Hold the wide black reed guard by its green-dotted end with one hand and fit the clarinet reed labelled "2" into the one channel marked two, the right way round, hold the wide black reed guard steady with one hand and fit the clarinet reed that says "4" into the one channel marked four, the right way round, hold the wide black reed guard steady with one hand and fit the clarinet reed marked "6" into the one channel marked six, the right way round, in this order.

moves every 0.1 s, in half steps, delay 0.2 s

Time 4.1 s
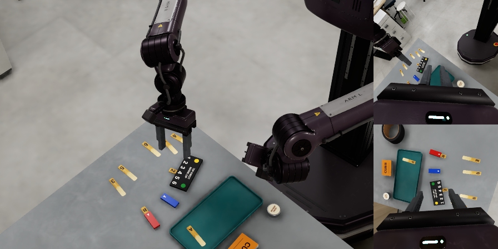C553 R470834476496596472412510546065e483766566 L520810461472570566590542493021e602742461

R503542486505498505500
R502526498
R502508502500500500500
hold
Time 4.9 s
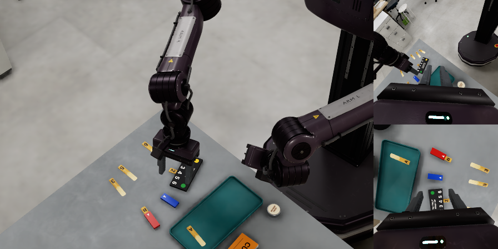C553 R470845470491598481409500542065e490766555 L520810461472569566590542493021e602742461

L506498509
R505496505
hold
hold
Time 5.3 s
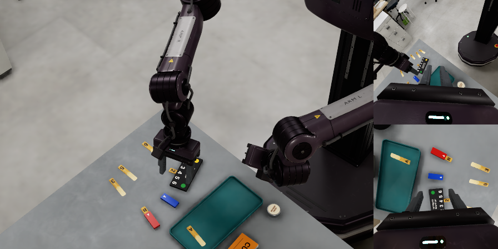C553 R470845470491598481409500542065e490766555 L520810462472569566590542493021e603742460

hold
R505522507
R508544510
R508552512500498500500
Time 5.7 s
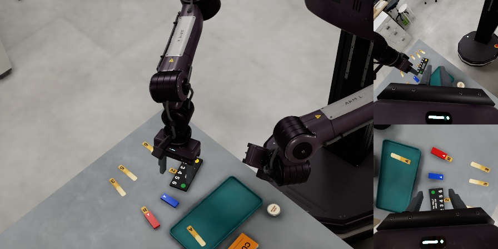C553 R471847470491598481409500542065e490767556 L520810462472569566590542493021e603742460

R507546507
R507536507
R505524505
R501516504
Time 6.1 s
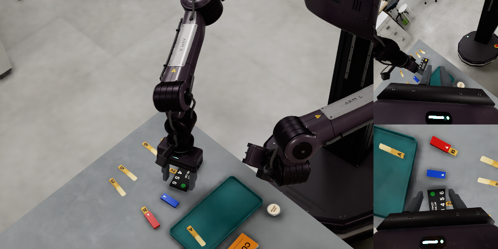C553 R472858472492598481409500541065e492772556 L520810462472570566590542493021e603742460

R502510502
R502504502
hold
hold
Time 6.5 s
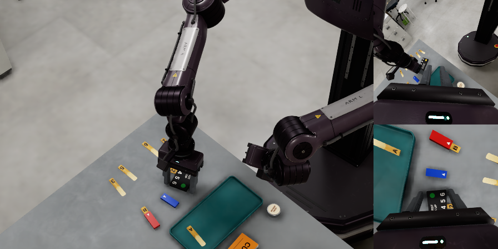C553 R472860472492598481409500541065e492774555 L520810462472569566590542493021e603742460

R501500504500500500472
hold
hold
hold
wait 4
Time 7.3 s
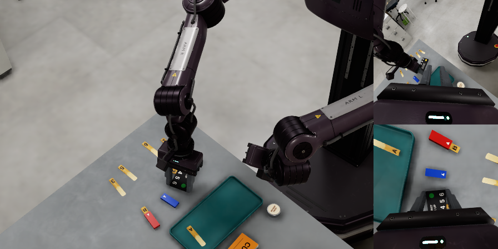C553 R471860472492598481409500541049e492773556 L520810462472570566590542493021e603742460

hold
R504500503
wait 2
R525480505500498502500
R547462510500492502500
R543466511499482504500
R531480508498474508500
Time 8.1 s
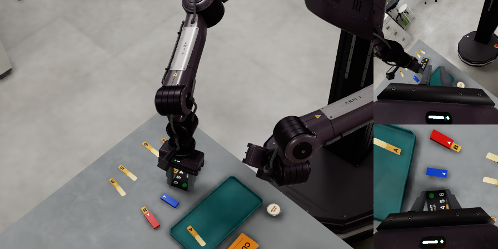C553 R475858472491598481408499539049e490773559 L520810462472569566590542493021e603742460

R525486507500470508500
R525488505500470508500e496488501
R527488506500470508500
R529486506500470508500
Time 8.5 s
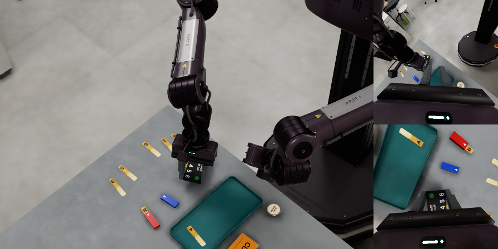C553 R482853473490597479402494520049e487772562 L520810462472569566590542493021e603742460

R531488506500470508500
R531488506500470510500
R531488506500470510500
R531486506500470510500
